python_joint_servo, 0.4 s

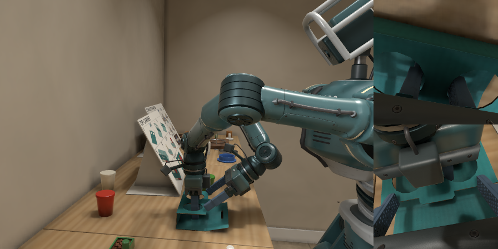R joints 105 -4 -124 118 -136 84 -45, 418 29 61, 77 1 -63, 1 -100 0, 110. L joints 101 11 -121 87 -72 63 68, 457 30 15, -5 0 -100, 1 -100 0, 31. Torso joints 394. Base. Camera 388 847 384, 12 -98 -13, -99 -13 2
right.servo_j([1.831, -0.069, -2.166, 2.058, -2.375, 1.465, -0.783])
right.gripper.move(0.110)
left.servo_j([1.766, 0.195, -2.120, 1.511, -1.265, 1.104, 1.180])
left.gripper.move(0.031)
torso.move(0.394)
base.move(0.000, 0.000, 0.000)

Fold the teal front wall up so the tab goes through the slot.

right.servo_j([1.815, -0.007, -2.033, 2.138, -2.130, 1.399, -0.870])
left.servo_j([1.753, 0.195, -2.122, 1.503, -1.268, 1.096, 1.170])
left.gripper.move(0.024)
